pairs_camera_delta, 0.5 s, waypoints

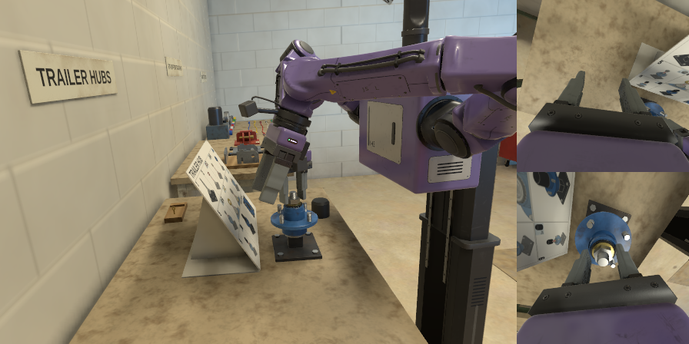R 91 64 918, 6 96 27, 87 -18 47, 46. L 10 34 657, -36 92 16, -20 -25 95, 63. Base. Camera 461, -7 -96 -26

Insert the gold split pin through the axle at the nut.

R: position x=-1 y=-20 z=-5 rotation rx=+0.1 ry=-0.1 rz=+0.0 | L: position x=+0 y=+0 z=+0 | base forward=+0 left=+0 turn_left=+0.0
